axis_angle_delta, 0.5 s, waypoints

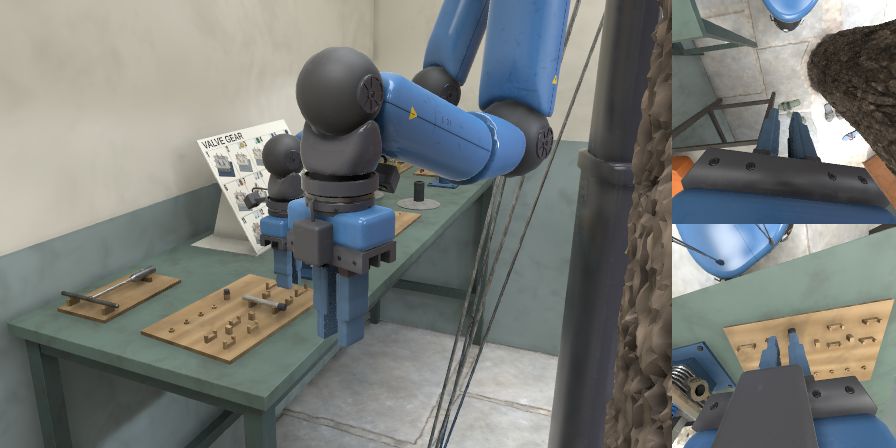R 435 43 76, 0 0 -100, 37 93 0, 17. L 277 491 219, 0 1 -100, -82 57 1, 17. Base. Camera 205 1003 484, 14 -94 -30, -99 -15 0

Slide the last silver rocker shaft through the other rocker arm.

right position: 0.3 1.2 -2.6; rotation: 0.92 -0.38 -0.12 0.5
left position: 0.0 0.0 0.0
base: 0.0 0.0 0.0
